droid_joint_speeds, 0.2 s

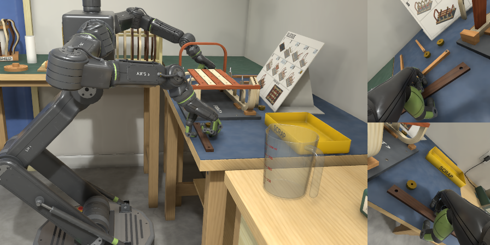R joints 108 103 -120 128 57 -51 37, 365 -405 836, 0 0 -100, 100 -1 0, 20, tips 17 22 106, 17 72 107, 6 44 74, -10 40 66, -22 39 60. L joints 104 65 -121 97 70 -39 38, 542 357 836, 0 1 -100, -100 10 0, 21, tips 16 -22 106, 17 -72 107, 6 -44 74, -10 -40 66, -21 -39 59. Torso joints 343. Base. Camera 120 -1477 1264, 16 93 -33, 99 -16 4

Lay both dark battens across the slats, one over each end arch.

[0.00, 0.00, 0.00, 0.00, 0.00, 0.00, 0.00, 0.83, 0.002, 0.028, 0.000, 0.004, -0.033, 0.003, 0.000, 0.000, 0.000, 0.000, 0.000, 0.000, 0.000, 0.000, 0.000, 0.00, 0.00, 0.00, 0.01, -0.01, 0.00, 0.01, 0.82, 0.004, -0.028, 0.004, 0.003, 0.028, 0.000, 0.000, 0.000, 0.000, 0.000, 0.000, 0.000, 0.000, 0.000, 0.000, 0.000, 0.000, 0.000, 0.00]
